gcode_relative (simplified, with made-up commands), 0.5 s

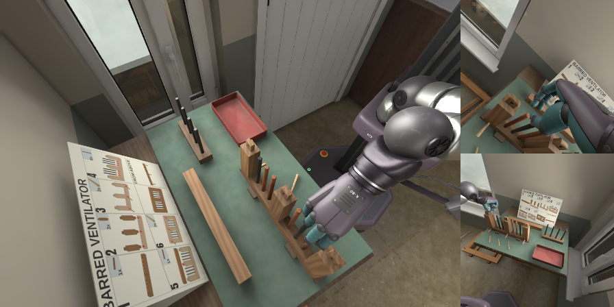R 630 32 234, 9 -2 -100, 99 -8 9, 10, tips 16 37 121, 23 62 124, 6 63 123, -10 40 64, -22 39 58. Base. Camera 812 0 707, -33 -42 -85, -72 69 -6

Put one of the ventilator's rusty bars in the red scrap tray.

G91 G1 X0.1 Y0.1 Z-4.7 A0.0 B0.0 C0.0 S22.3
M100 (thumb) -2.0 -22.7 7.3
M100 (index) 2.0 11.6 2.9
M100 (middle) 0.0 9.6 4.7
M100 (ring) 0.3 0.0 4.3
M100 (little) 0.0 0.0 4.0
